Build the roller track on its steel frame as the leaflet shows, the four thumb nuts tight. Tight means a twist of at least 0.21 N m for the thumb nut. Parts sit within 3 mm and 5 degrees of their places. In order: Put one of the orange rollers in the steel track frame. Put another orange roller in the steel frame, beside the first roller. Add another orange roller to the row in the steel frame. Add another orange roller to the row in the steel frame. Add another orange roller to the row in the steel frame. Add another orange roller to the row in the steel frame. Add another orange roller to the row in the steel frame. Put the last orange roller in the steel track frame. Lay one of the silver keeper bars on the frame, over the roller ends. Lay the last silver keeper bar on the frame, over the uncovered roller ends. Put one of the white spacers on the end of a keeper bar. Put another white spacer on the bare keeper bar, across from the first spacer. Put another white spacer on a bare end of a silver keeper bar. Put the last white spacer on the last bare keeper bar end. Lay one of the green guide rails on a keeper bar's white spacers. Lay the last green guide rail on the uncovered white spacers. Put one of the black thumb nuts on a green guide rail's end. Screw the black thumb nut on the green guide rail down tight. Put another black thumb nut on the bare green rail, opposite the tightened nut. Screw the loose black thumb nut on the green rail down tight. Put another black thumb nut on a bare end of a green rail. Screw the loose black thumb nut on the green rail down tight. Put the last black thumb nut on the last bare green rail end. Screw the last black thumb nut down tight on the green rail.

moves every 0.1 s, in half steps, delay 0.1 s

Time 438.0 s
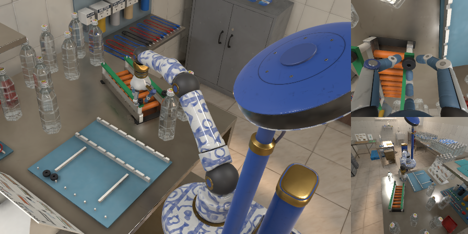C541 R484767579499600504406501465040t500471646i523513646m476513646e528691509

R502498500495422497500i501501501m499501501
R502498500496440499500
R500498500498460500500
R500500500500480500500
hold
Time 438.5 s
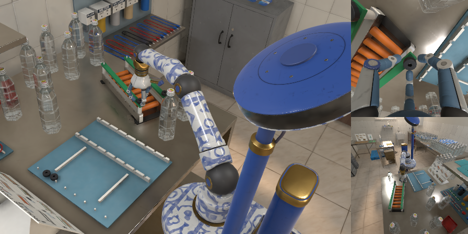C541 R485767579500600500438500422041t500471646i525515647m475514647e529694511

hold
R500498500500496500500t500502501i497498500m503498500
R500496500500490500500t500507501i495497500m505497500
R500498500500486500500t500510500
R500500500500494500500t500506500i495497500m505497500
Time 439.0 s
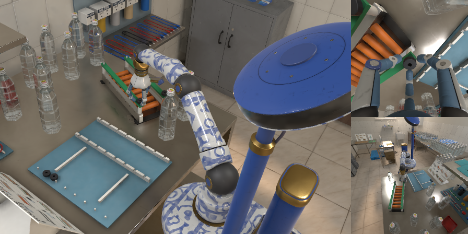C541 R485767579500600500443500418036t500474647i523513647m477513647e529694511

R500502500500538500500t500504500i495497500m505497500
R499502498500584500500t500505498i493496497m507496497
R499502498500606500500t500511495i487493493m513493493
R498502500500610500500t500513493i485493491m514492492
R498500500500610502500t500511495i487494494m511494494
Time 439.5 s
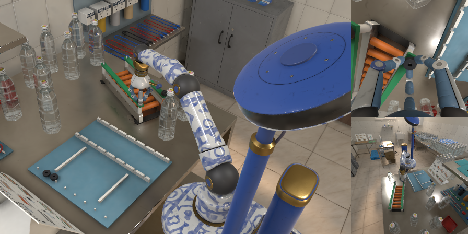C541 R485767579500600500412500452024t500480647i518509646m483510646e528693510

R498500500500610502500t500511495i486494493m511494494
R498498500500610502500t500514493i483492491m515492492
R498498500500608500500t500515492i482491490m516491491
R498498500500610502500
R496498499500610502500t500516492i481490489m517491490
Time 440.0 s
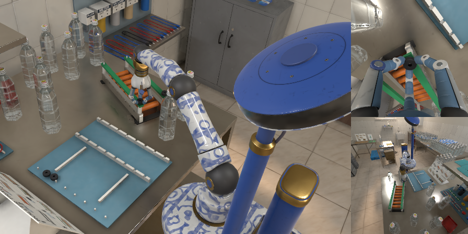C541 R485767579501600500419500559022t500481646i518510646m483509645e523693507

R496498499500610502500t500517491i480489488m518491489
R496498501500610502500t500518491i479489488m520490488
R498498501500610502500
R498498501500610500500i479488488m521491488
R498498501500610500500
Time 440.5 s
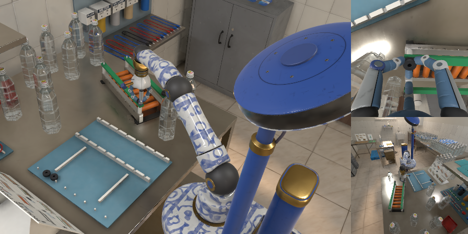C541 R485768579500600500498500600022t500481646i517510645m483508645e520694506

R498498501500610502500
R498498501500610502500
R498498501500612500500
R498498501500612500500i480487487
R500498502500612502500
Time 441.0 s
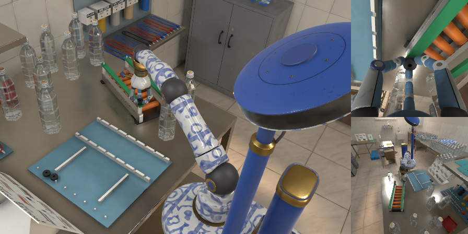C541 R485768578501600499589500545022t500482646i517510646m483509645e516695504

R500496502501610502500t500516492i481487488m520491489
R500496502500602500500
R500496502500566500500
R500498502500524500500
hold
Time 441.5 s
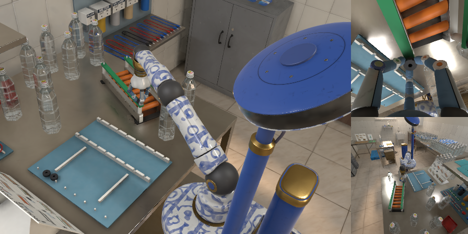C541 R484768579500600499595500469022t500482646i518510646m484510645e514696503

Ri480488488m518490489
R500496500500500500500t500512495i485491492m514492493
R500496500500504500500t500504498i495497498m505497498
R502496500500510500500t500499500i501500500m500501500
R502496500500512500500t500499500i501500500m499501500
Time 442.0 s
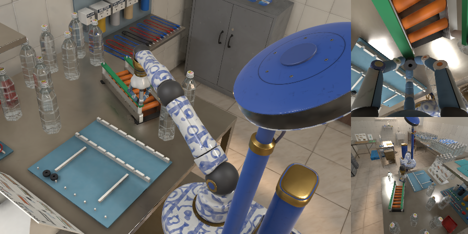C541 R484767579500600499594500466023t500481646i518510646m483510646e514696503

R502496500500504500500t500499500i501501500m499501500
R502498500502462500500t500498499i501501499m498500499
R502498500502416500500t500495500i504502500m496502500
R500498500500392498500t500494500m495503500
R500498502500388498500i503502501
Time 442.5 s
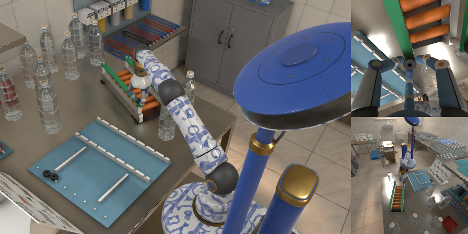C541 R485767579500600500599500489030t500477646i521511646m480511646e515695503

R500500500500390500500
R500500498500390500500
R500500500500388500500
R500500500500388500500
R502500500500390498500
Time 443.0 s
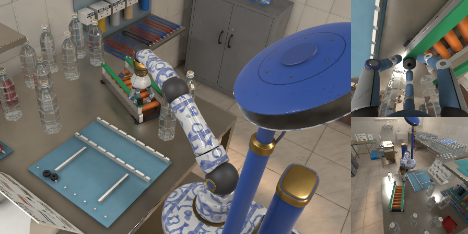C541 R484767579500600500551500586039t500473646i524513647m476514646e519694506

R502498500502388499500
R500498500500388500500
R500500500500388500500
R500500500500388500500
R500498500500390498500
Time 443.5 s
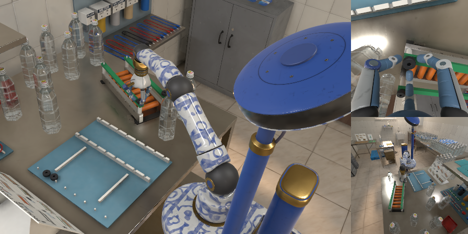C541 R485767579500600500461500592039t500473646i524513647m476514646e522693507

R500500500500390498500
R500500500500390500500
R500500500500388500500
R502500500500390500500
R500500500500388498500
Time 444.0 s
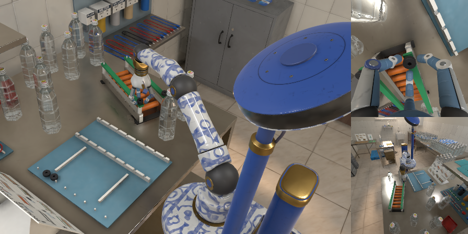C541 R484767579500600500401500515039t500473646i524513647m476514646e526693509

R500498500502390499500
R500500498502390500500
R502500499500394500500
R502500500500434500500
R500500500500476500500
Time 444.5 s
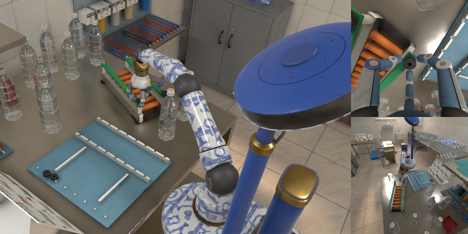C541 R485767579500600500440500420039t500473646i524513647m476514646e530693511

hold
hold
R500498500500494500500t500501501i497499500m501499501
R500496500500488500500t500504501i495498500m503498501
R500500500500488500500i495497500m504498500
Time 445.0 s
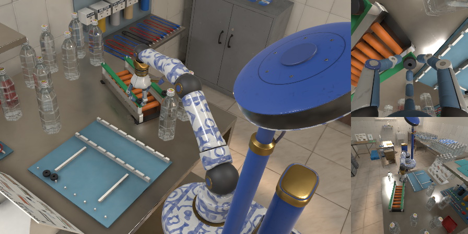C541 R485767579500600500445500416038t500473646i523513647m476514646e530693511

R500502500500496500500t500506500i496498500m505497500
R500502500500538500500t500503499i497498499m504498499
R500500500500584500500t500509496i489493494m511494495
R498500500500606500500t500509496i487493493m511493494
R500500502500610500500t500508496i486494493m511493494
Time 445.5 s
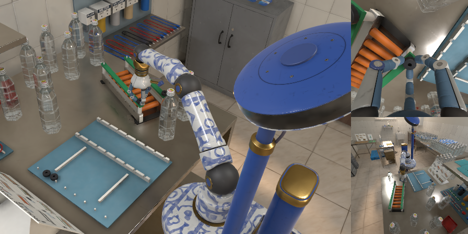C541 R485767579500600500426500433025t500480646i519509646m482511646e529693511

R500498502500610502500t500510495i484493492m512492493
R500498502500612502500t500511495i482493492m513491493
R500498500500612500500t500512495i481492491m514490492
R500498500500614500500t500512494i480492489m515490491
R500498502500612502500i481492490
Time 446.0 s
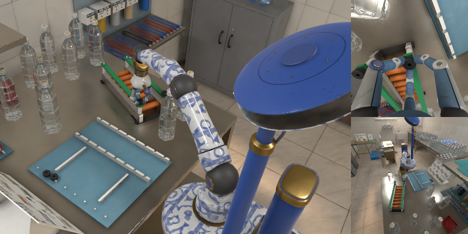C541 R485767579500600500404500528023t500481645i518509646m483511645e525693509

R500498502500612502500m515490492
R500498502500610500500
R500498500500612500500
R500498500500610502500
R500498500500612502500
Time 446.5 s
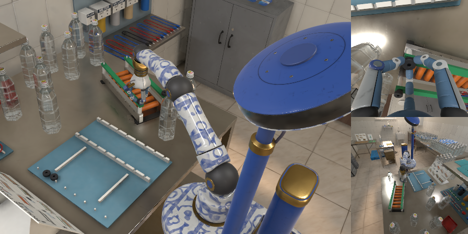C541 R485767579501600500485500599023t500481645i518509646m483510645e521694506

R500496500500612500500
R500496500500612500500
R500498500500610502500
R500498500500610502500
R500496500500612500500
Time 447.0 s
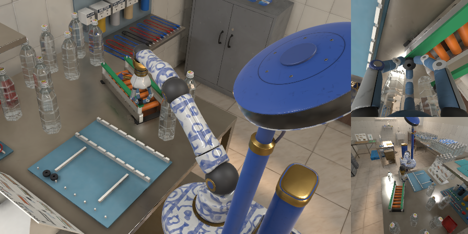C541 R485767579500600500578500563023t500481645i517509646m483510645e517695505

R498496500500610500500
R498498500500610500500
R498496500500604502500
R498496500500564502500
R498496500500524500500
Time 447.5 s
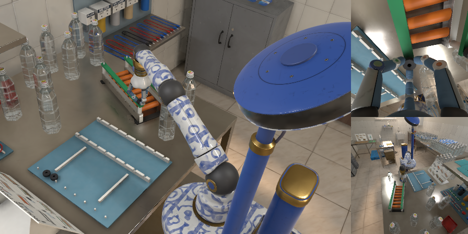C541 R485767579500600499597500478023t500481645i517509646m483510646e515696504

hold
hold
R498496500502504500500t500508497i487493494m512493494
R498494500502510500500t500503499i495498498m504497498
R500496500500512500500t500499500i501500500m499500500
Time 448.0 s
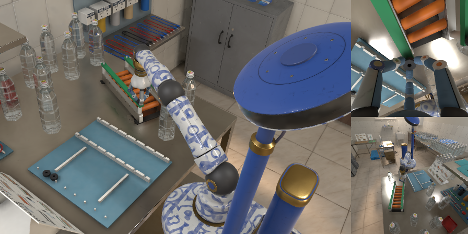C541 R485767579500600500593500464024t500481645i518509646m483511646e514696503

R500498500500504500500t500499500i500501500m499500500
R500498500500460500500t500498500i501501500m499500500
R500500498500414500500t500498499i501501499m498500499
R500500500500392500500t500496500i503501499m497501500
R500500500500386500500t500498500
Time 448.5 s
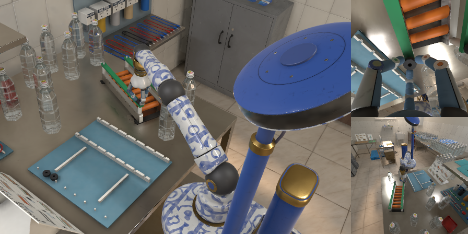C541 R485767579500600500599500490028t500479645i520511646m480512646e515695504

R502500500500388500500t500498500i503502500
R502500500500386500500t500497501i502502501m498501501
R502500500502388500500t500497501
R500500500502386500500t500497501
R500498498500388498500i501501500
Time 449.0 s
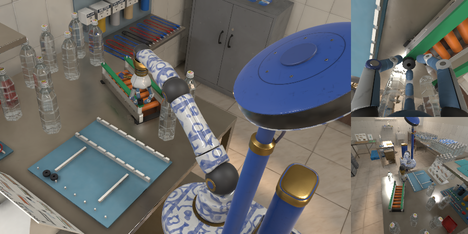C541 R485767579500600500558500581036t500474646i523513646m477513647e519694505

R500498500500386498500
R500500500500388500500
R500500500500388500500
R500498500500388498500
R500498500500390498500
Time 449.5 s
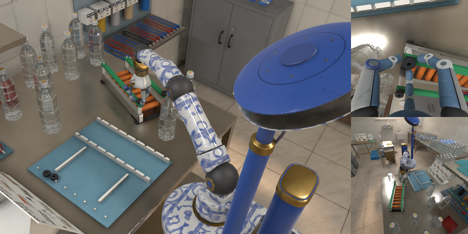C541 R485767579500600500458500591038t500473646i524514646m477513647e523693507

R500500500500388500500
R500500500500388500500
R500500500500386500500
R500500498500386500500
R500500498500386498500
